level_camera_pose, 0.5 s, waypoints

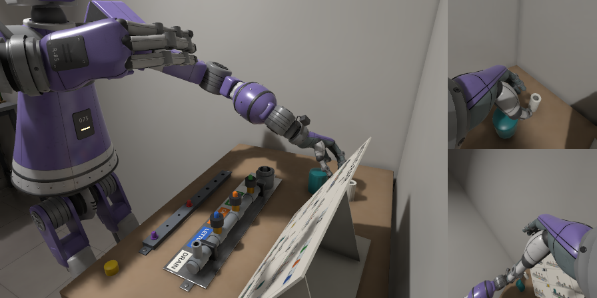R -101 40 425, 51 24 83, 85 -30 -43, 96, tips 15 -12 123, 21 106 124, 4 106 125, -13 107 122. L 312 419 740, 37 79 -49, -80 0 -60, 45, tips 15 -16 125, 24 -76 126, 6 -77 126, -10 -41 66. Base. Camera 1356, -2 42 91, 100 4 0
R475510356551524583585470457096t500500500i500500500m500500500r500500500 L578605435537579451420500440045t500500500i500500500m500500500r500500500 B500500500

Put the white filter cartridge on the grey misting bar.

L579606436537579451420500440045r500500499
